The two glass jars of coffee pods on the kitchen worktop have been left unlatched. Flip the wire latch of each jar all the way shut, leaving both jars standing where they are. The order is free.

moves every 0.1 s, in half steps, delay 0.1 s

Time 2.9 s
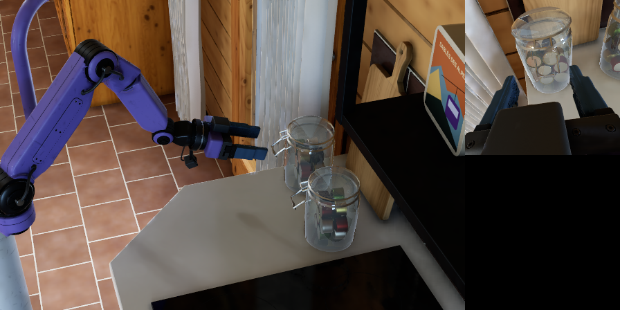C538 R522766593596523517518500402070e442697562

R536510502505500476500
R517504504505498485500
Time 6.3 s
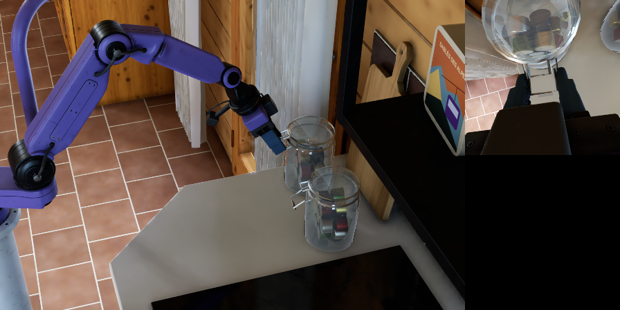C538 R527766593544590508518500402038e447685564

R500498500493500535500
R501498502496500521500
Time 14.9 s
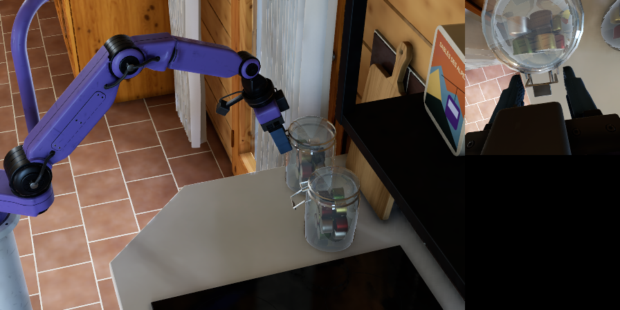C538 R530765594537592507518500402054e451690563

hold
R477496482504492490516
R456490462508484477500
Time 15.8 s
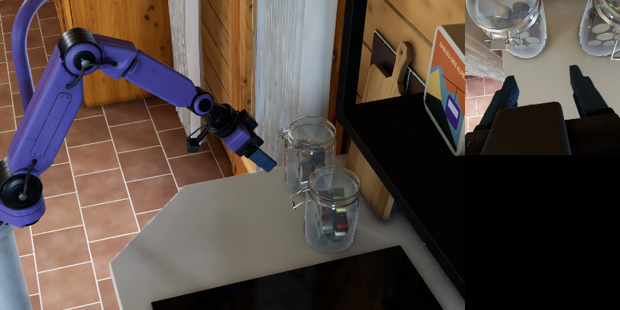C538 R518761575564574522532500405070e433675545

R493498468503502486500
R493498468503504486500
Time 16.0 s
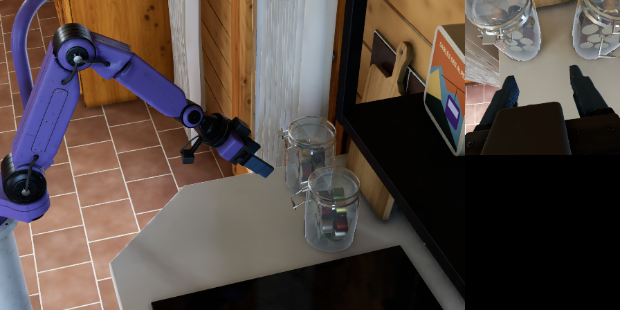C538 R517761571569569523532500405070e432674545

R492498456505506481500
R494498440506512474500
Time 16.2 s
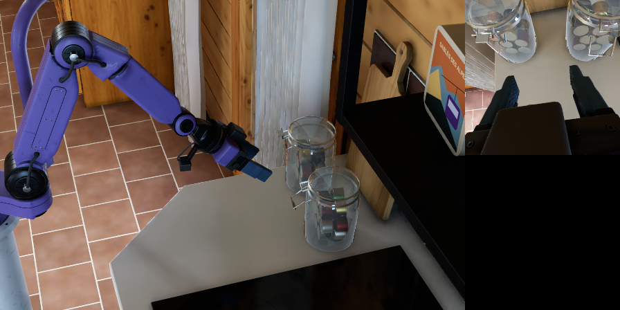C538 R517761567573564523531499405070e431673544

R497500432507516471500
R499502431506518474500
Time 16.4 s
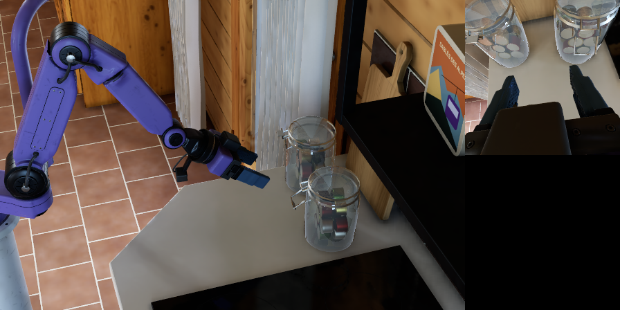C538 R516761560581555520525499403070e433674542

R508506438507522475500
R517512454507522475500
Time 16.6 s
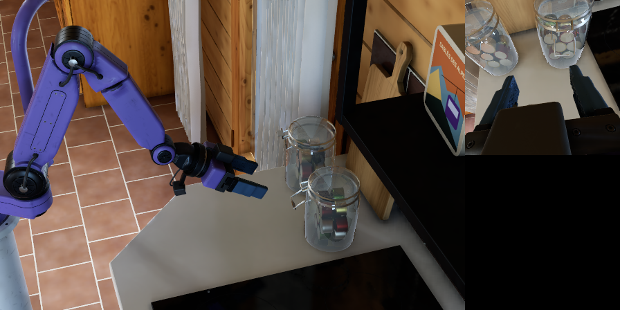C538 R516761552587547516518499402070e436676540

R514510472504516483500
hold
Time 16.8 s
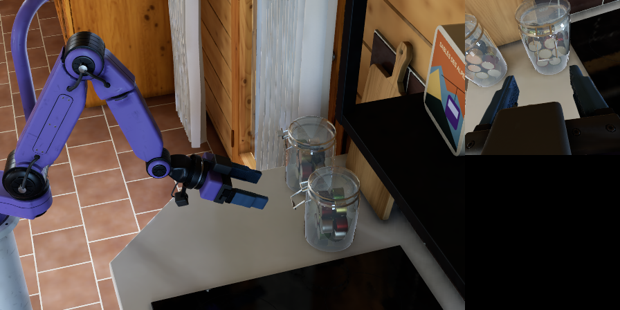C538 R518763548592539509510500401070e441678541

hold
R500500500
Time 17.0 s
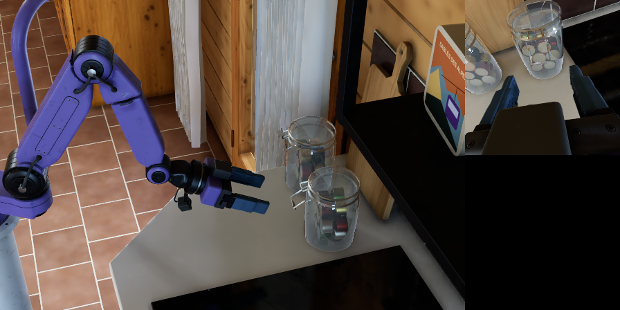C538 R518763547592538508509500400070e441678541

hold
R512504502500500496484
R540512507501500487500
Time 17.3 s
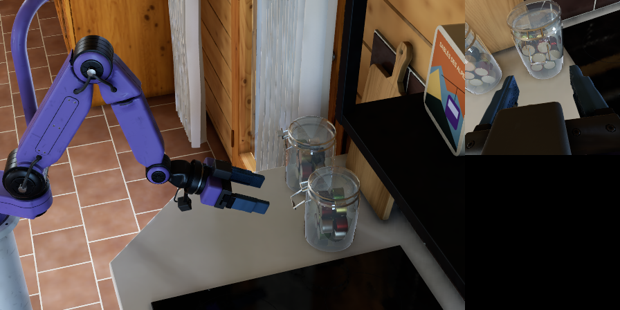C538 R519763547593536508509500400070e443679541

R561518511501500478500
R569522510502500475500
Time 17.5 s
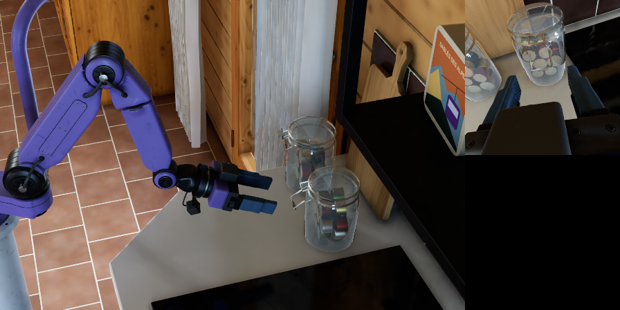C538 R526765548595529508509500400054e450685542

R563520506502498475500
R547514504502498475500
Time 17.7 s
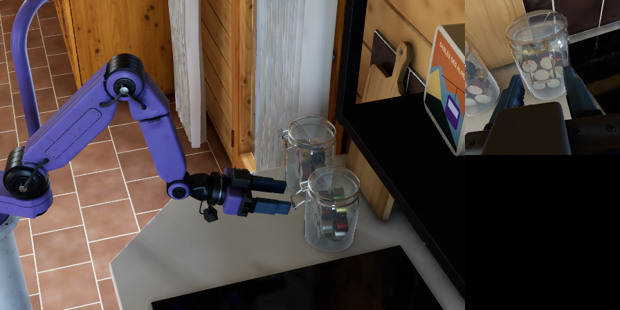C538 R533768549598519509509500400054e457692542

R529508503501500478500
hold
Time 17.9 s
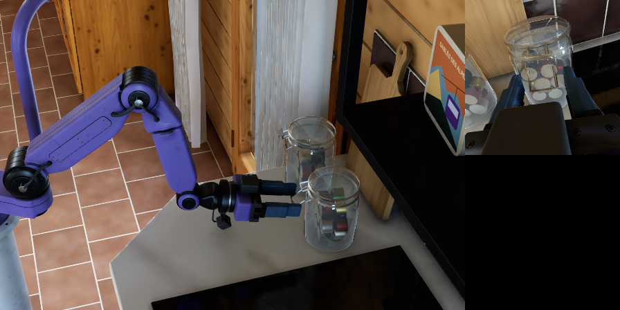C538 R537769550599510509509500400054e462698543

R503500501501500497500
hold
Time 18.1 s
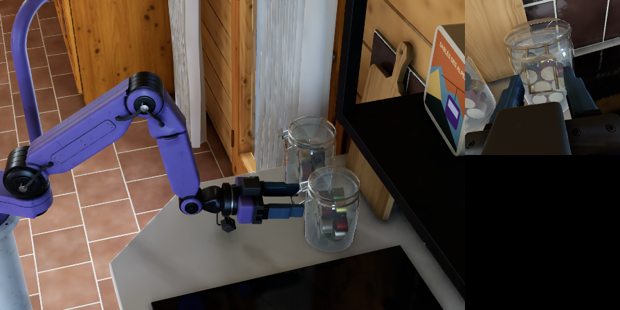C538 R537769550599509509509500400054e462699543

R500500500500500500472
hold
hold
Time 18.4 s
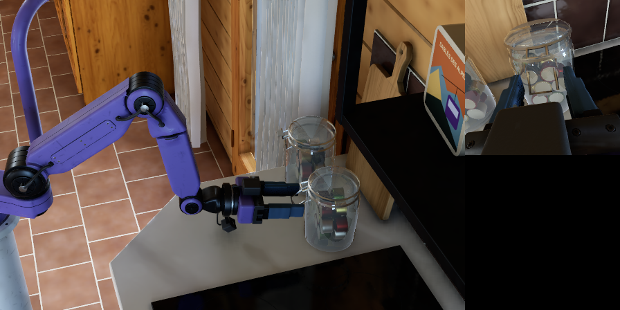C538 R537769550599509509509500400054e462699543

hold
hold
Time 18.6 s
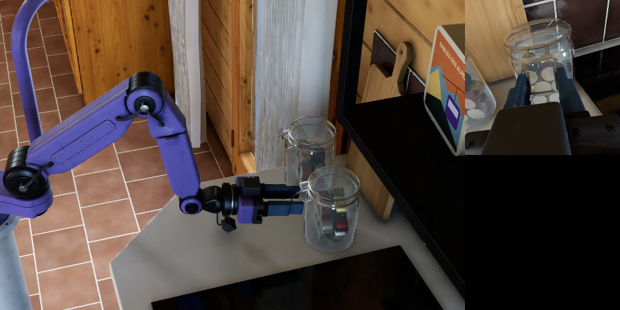C538 R537769550599509509509500400038e462699543

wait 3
R497498499499500518500
R497496497497500534500
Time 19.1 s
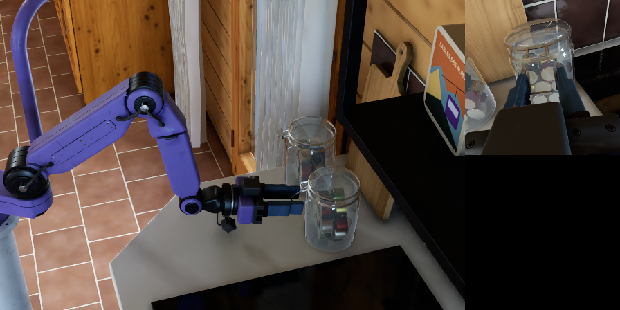C538 R537769550599511509509500400038e460696543

R497496497497500538500
R496496500497502538500
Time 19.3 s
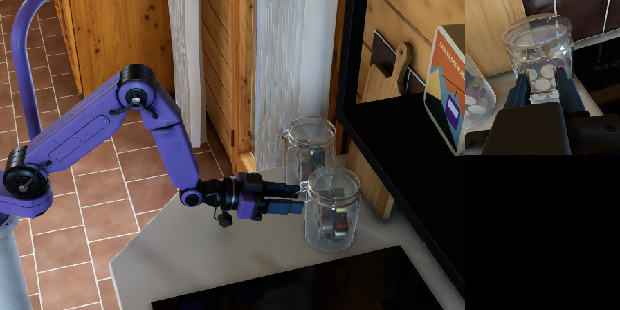C538 R537768549596526509510500400038e455690542

R496494500496502536500
R496494500496500536500
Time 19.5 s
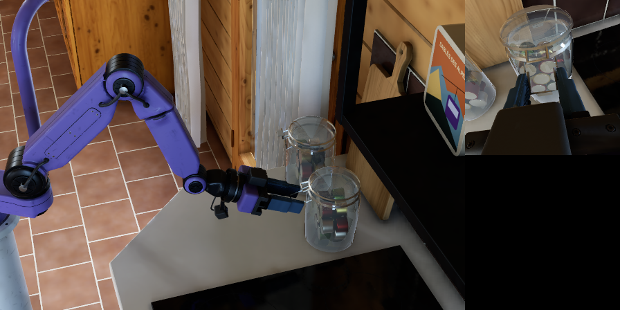C538 R536768550591540508509500400038e451685542

R497496499497500538500
R496496500497500538500
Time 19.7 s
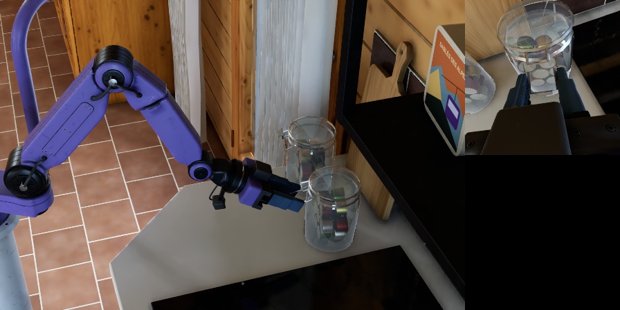C538 R536767549585553508509500400038e447682542

R496496500497500538500
R497496499497500538500
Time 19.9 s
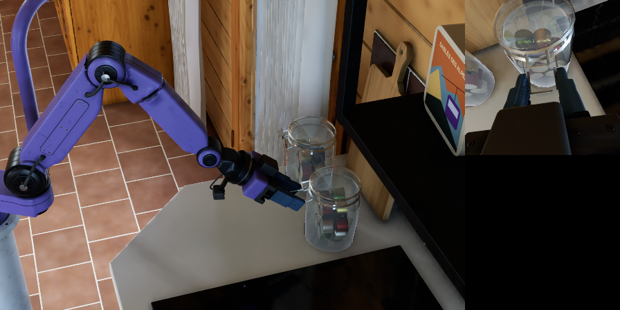C538 R536767549576565507509500400038e446681542

R497496499497500538500
R497498499497500538500
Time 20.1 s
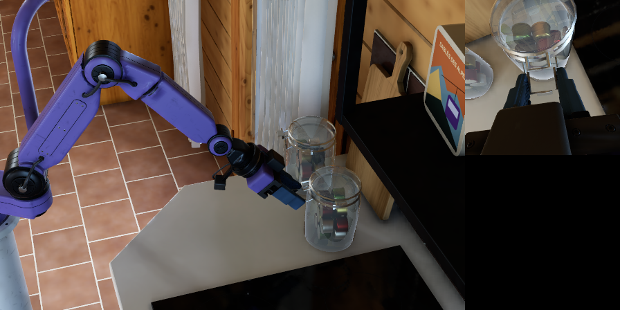C538 R536766549566575506509500400038e445682539

R497496499497500538500
R498498501495500539500
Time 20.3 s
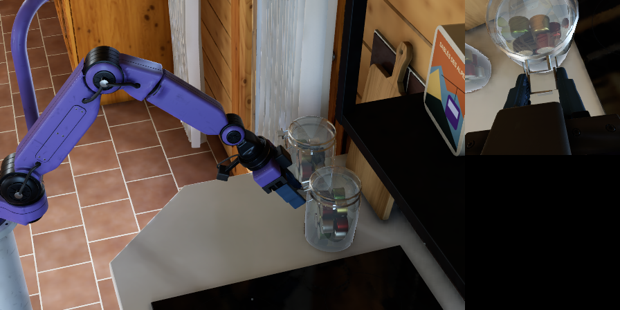C538 R536766549554584505509500400038e448684539

R500498500495500539500
R500498500498500536500
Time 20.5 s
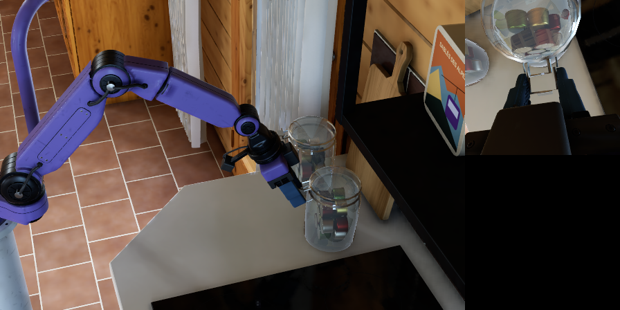C538 R535765549541591503510499400038e452688541

R499500498499502522500
R500504500499500509512
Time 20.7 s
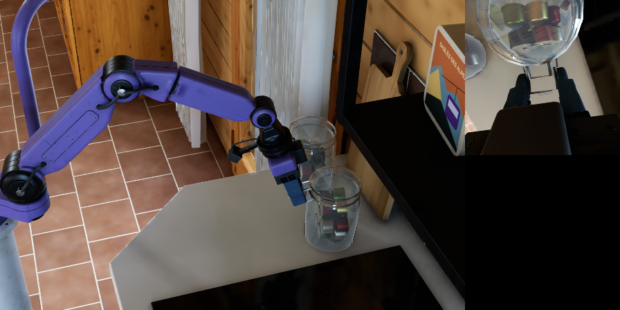C538 R536765549530595503509500400038e455690541

R500504500501500502500
R500502500
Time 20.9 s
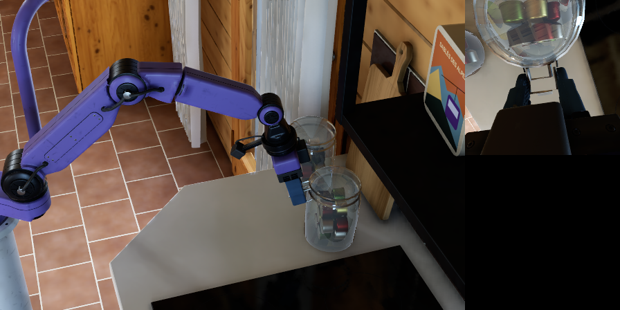C538 R535765549528596503510500400038e455691541

hold
hold
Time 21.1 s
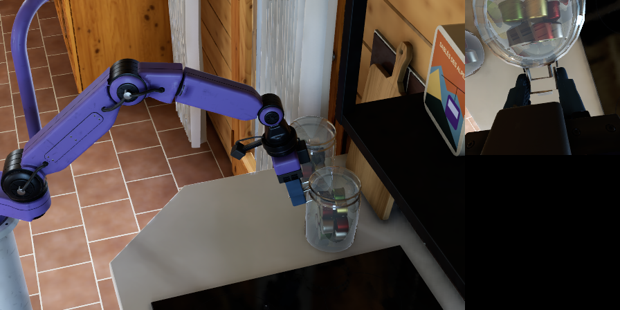C538 R535765549528596503509500400050e455691541

hold
hold
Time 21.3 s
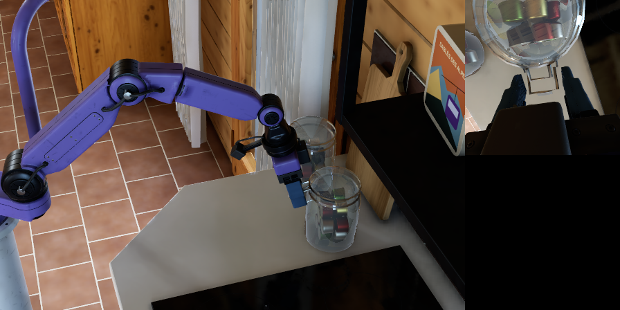C538 R535765549528596503509500400050e455691541

hold
R500500500502500484500
R503500501502500469500
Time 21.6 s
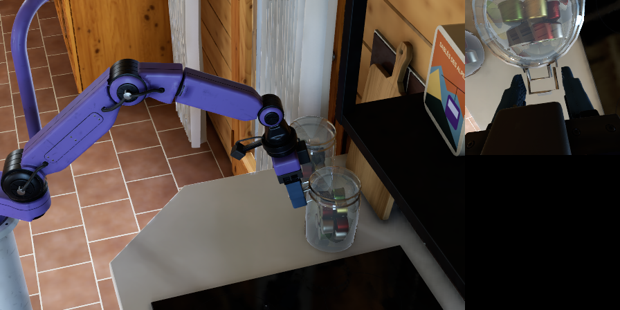C538 R536765549530595503509500400050e453689541

R503500501502500464500
R503500501504500464500
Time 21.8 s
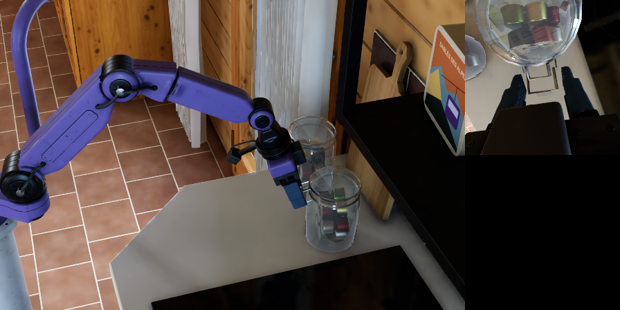C538 R536765549542591504509500400050e449686540

R502500499504500464500
R504500498504500464500
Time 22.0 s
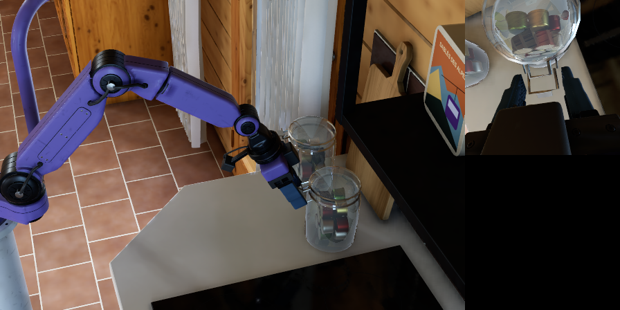C538 R536766549554584505509500400050e446683539

R504500500503500462500
R505500502503500462500
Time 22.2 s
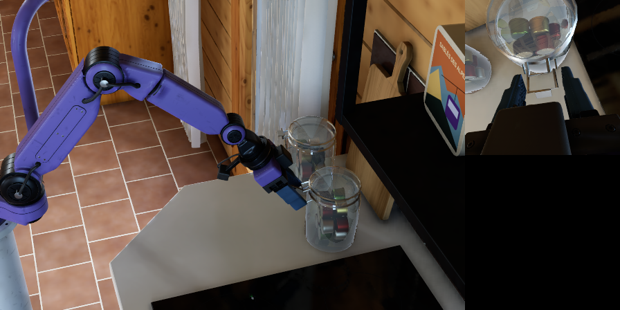C538 R536766549566575506509500400050e445682540

R502498506504498464500
R503498501502500464500
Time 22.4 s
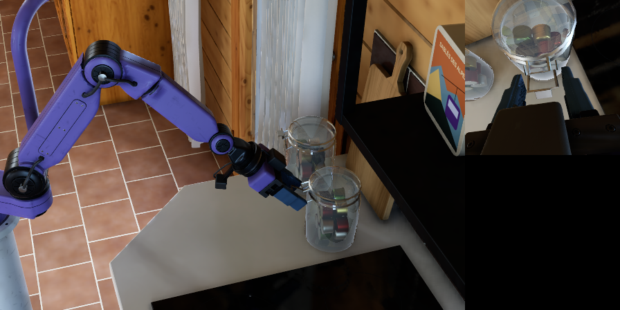C538 R537766550576565507510500400050e446681543

R504500498502500464500
R504500498504500464500
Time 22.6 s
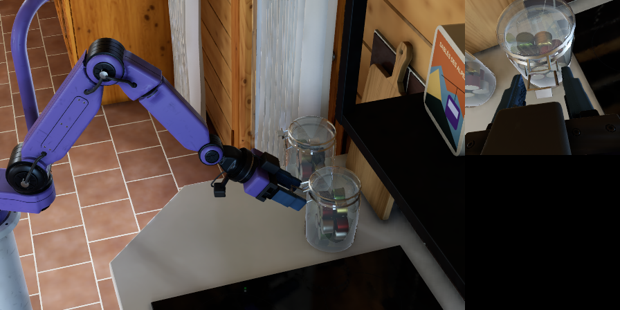C538 R537766550584554508510500400050e448682544

R504498498503500462500
R504498500503500462500
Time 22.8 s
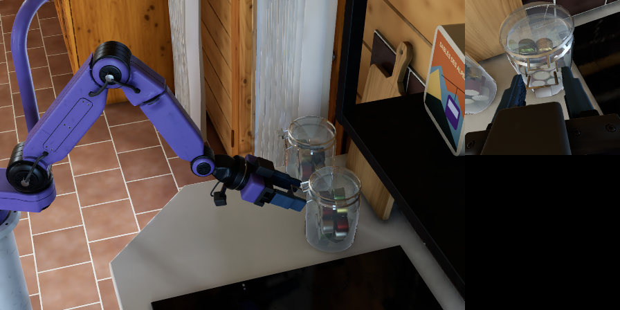C538 R537766549591541509510500400050e451685544

R504500500504500464500
R503500501503500466500
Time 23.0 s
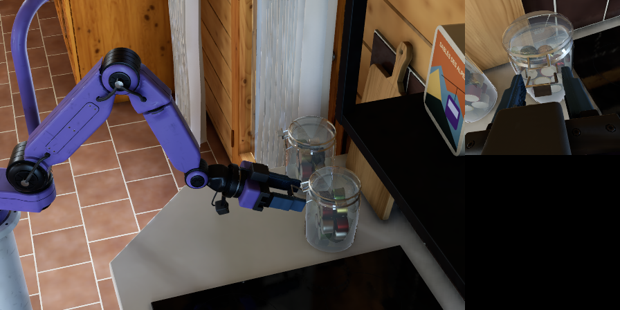C538 R538766549596528509510500400050e456690543

R501498502502500480500
R500498500501500493500
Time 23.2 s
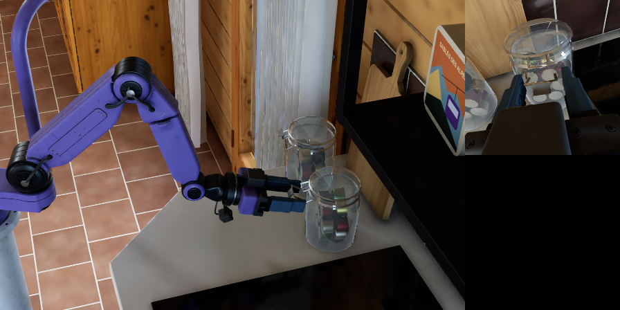C538 R538766549598517509510500400050e459693544

hold
R500500500500500500477
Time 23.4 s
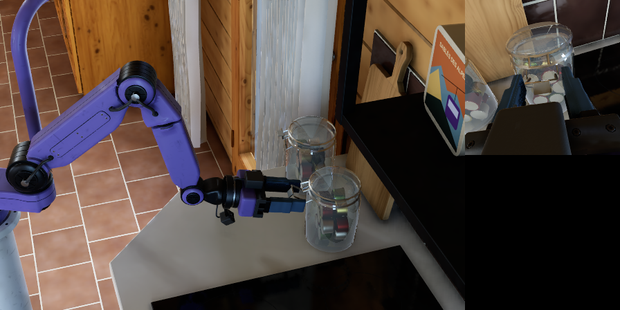C538 R538766549598515509510500400050e459693544

hold
hold
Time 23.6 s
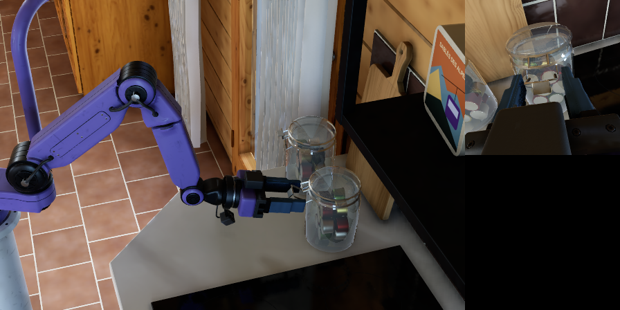C538 R538766549598515509509500400048e459693544

hold
hold
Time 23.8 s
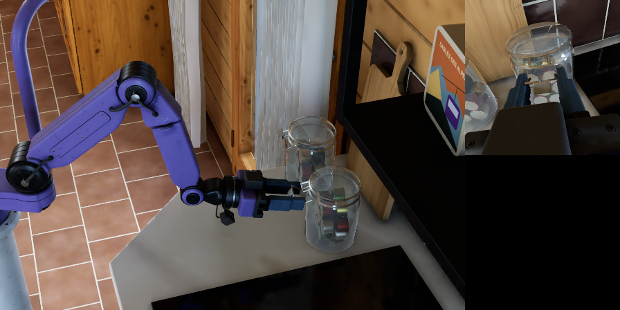C538 R538766549598515509510500400038e459693544

hold
R501500502499500503500
R503498501498500516500
R503498501498500531500
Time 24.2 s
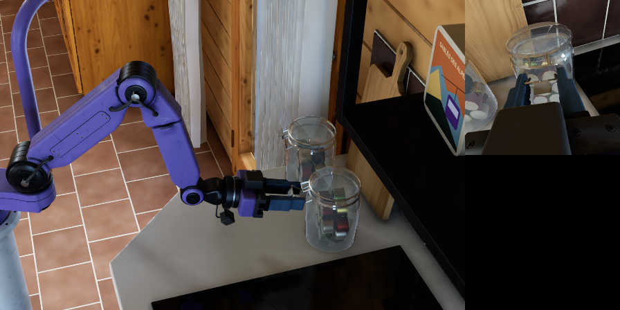C538 R538766550598518509509500400038e457691544

R502498499496500536500
R500498500496500536500
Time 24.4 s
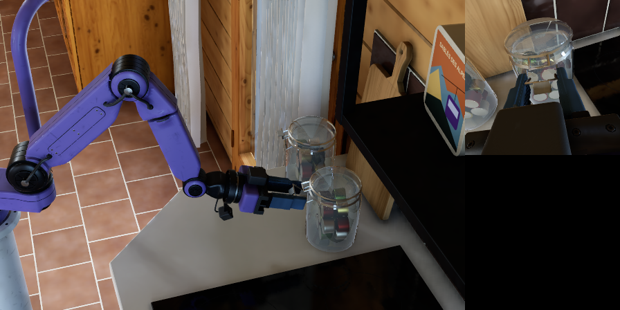C538 R538766550595531509509500400038e453687544

R498496501497500538500
R498496501497500538500
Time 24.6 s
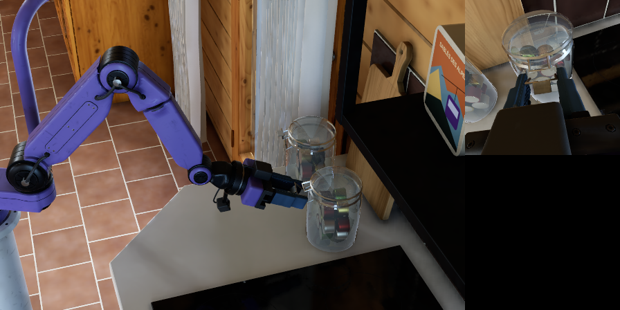C538 R538765550589544508509500400038e449683544

R500498500497500538500
R500500500497500538500
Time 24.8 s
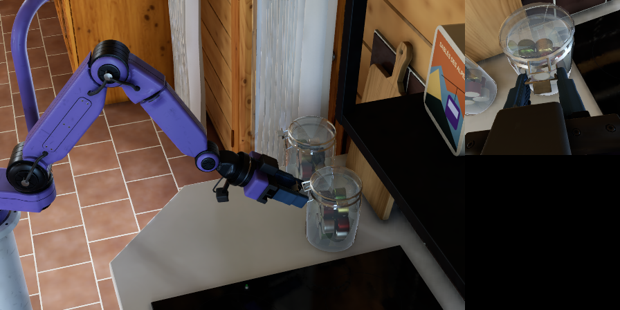C538 R538765550582557508509500400038e447682544

R499500498497500534500
R499500498496500532500e502514473
